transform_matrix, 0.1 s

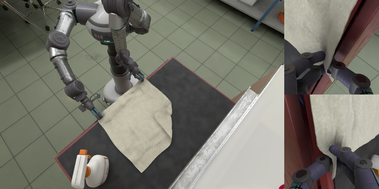R 497 88 915, 40 63 -66, 35 56 75, 0, tips 0 -1 97, 8 3 98, -8 5 98. L 246 235 909, 11 53 -84, -16 -82 -54, 0, tips 0 -1 96, 8 -11 95, -8 -5 98. Camera 653 327 1609, -41 -9 -91, -22 98 1
right matrix: -0.844 0.354 0.402 0.497 0.536 0.559 0.633 0.088 0.000 0.750 -0.661 0.915; gripper: 0.000; thumb: 0.000 -0.001 0.097; index: 0.008 0.003 0.098; middle: -0.008 0.005 0.098
left matrix: 0.981 -0.161 0.110 0.246 -0.195 -0.823 0.534 0.235 0.004 -0.545 -0.838 0.909; gripper: 0.000; thumb: 0.000 -0.001 0.096; index: 0.008 -0.011 0.095; middle: -0.008 -0.005 0.098

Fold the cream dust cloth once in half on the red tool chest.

right matrix: -0.835 0.376 0.402 0.495 0.550 0.560 0.619 0.087 0.008 0.738 -0.675 0.919; thumb: 0.000 0.016 0.087; index: 0.008 -0.010 0.091; middle: -0.008 -0.010 0.091
left matrix: 0.975 -0.188 0.116 0.248 -0.221 -0.819 0.530 0.239 -0.004 -0.543 -0.840 0.915; thumb: 0.000 -0.015 0.087; index: 0.008 -0.007 0.094; middle: -0.008 0.009 0.091
